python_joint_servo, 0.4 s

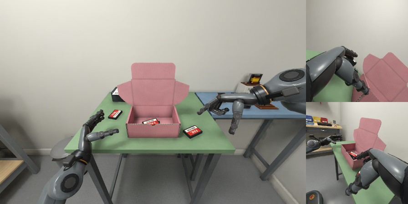R joints -39 114 37 102 -18 58 142, 463 -222 151, -23 44 -87, 74 66 14, 68, tips 17 -11 122, 29 104 124, 6 44 75, -13 40 67. L joints -19 13 6 131 -122 13 -138, 510 194 101, 71 -70 10, -66 -71 -25, 96, tips 17 13 122, 29 -106 123, 6 -107 125, -18 -107 121. Torso joints 481. Base. Head 0 30. Camera 141 1 411, 87 1 -50, 1 -100 0
right.servo_j([-0.689, 1.995, 0.652, 1.786, -0.313, 1.015, 2.480])
right.gripper.move(0.068)
right.move_thumb(0.017, -0.011, 0.122)
right.move_index(0.029, 0.104, 0.124)
right.move_middle(0.006, 0.044, 0.075)
right.move_ring(-0.013, 0.040, 0.067)
left.servo_j([-0.333, 0.220, 0.105, 2.279, -2.122, 0.220, -2.409])
left.gripper.move(0.096)
left.move_thumb(0.017, 0.013, 0.122)
left.move_index(0.029, -0.106, 0.123)
left.move_middle(0.006, -0.107, 0.125)
left.move_ring(-0.018, -0.107, 0.121)
torso.move(0.481)
base.move(0.000, 0.000, 0.000)
head.move(0.007, 0.520)

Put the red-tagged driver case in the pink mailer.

right.servo_j([-0.701, 2.040, 0.612, 1.831, -0.388, 0.843, 2.620])
right.gripper.move(0.055)
right.move_thumb(0.017, -0.002, 0.123)
right.move_index(0.028, 0.096, 0.125)
left.servo_j([-0.332, 0.221, 0.105, 2.278, -2.122, 0.220, -2.409])
